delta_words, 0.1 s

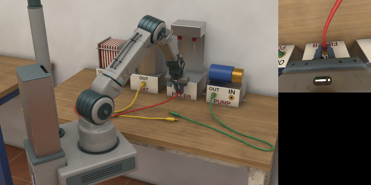R 189 841 1782, 17 91 38, -91 0 42, 17. Base. Camera 898, -1 43 90, 100 3 0

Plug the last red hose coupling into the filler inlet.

R right 6 away 14 tipaway 0 close 17 B500500500
